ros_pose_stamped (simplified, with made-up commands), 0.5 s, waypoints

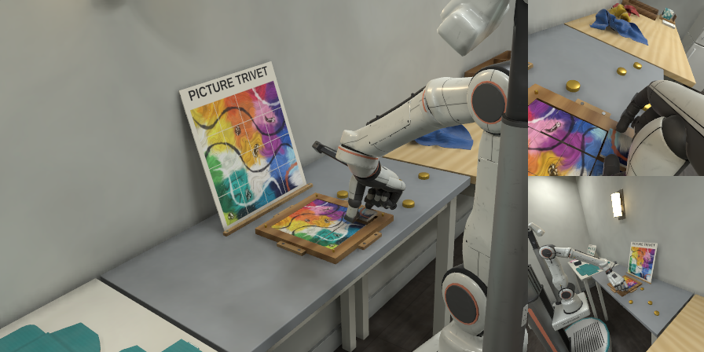R 512 -175 844, 26 3 -97, 16 -99 1, 24, tips 24 35 155, 24 98 156, 9 64 89, -14 61 79, -31 60 72. Base. Camera -380 777 1528, 74 -54 -40, -62 -78 -8
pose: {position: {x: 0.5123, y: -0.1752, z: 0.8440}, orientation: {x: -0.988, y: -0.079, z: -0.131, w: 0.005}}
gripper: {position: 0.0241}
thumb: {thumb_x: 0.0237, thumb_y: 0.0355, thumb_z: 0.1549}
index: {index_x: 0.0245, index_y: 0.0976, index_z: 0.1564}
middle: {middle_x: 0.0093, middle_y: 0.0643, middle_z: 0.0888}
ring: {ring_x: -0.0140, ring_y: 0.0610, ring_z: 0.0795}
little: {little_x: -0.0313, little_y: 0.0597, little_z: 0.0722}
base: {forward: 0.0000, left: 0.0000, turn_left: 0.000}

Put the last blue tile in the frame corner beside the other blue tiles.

pose: {position: {x: 0.5137, y: -0.1755, z: 0.8371}, orientation: {x: -0.988, y: -0.073, z: -0.133, w: 0.006}}
gripper: {position: 0.0223}
thumb: {thumb_x: 0.0237, thumb_y: 0.0344, thumb_z: 0.1549}
index: {index_x: 0.0243, index_y: 0.0986, index_z: 0.1564}
middle: {middle_x: 0.0093, middle_y: 0.0643, middle_z: 0.0887}
ring: {ring_x: -0.0142, ring_y: 0.0613, ring_z: 0.0792}
little: {little_x: -0.0308, little_y: 0.0596, little_z: 0.0722}
base: {forward: 0.0000, left: -0.0001, turn_left: 0.000}
